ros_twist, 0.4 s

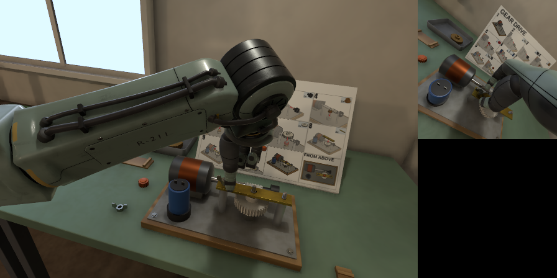R 374 -575 121, 1 -1 -100, 96 -26 1, 12, tips 19 34 149, 20 79 150, 8 52 89, -13 49 79. Camera -3 -504 410, 88 -4 -47, -1 -100 7

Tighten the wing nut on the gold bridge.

twist: {linear: {x: -0.070, y: 0.005, z: 0.002}, angular: {x: 0.00, y: 0.00, z: 0.00}}
gripper: {position: 0.012}
thumb: {thumb_x: 0.000, thumb_y: 0.000, thumb_z: 0.000}
index: {index_x: 0.000, index_y: 0.000, index_z: 0.000}
middle: {middle_x: 0.000, middle_y: 0.000, middle_z: 0.000}
ring: {ring_x: 0.000, ring_y: 0.000, ring_z: 0.000}
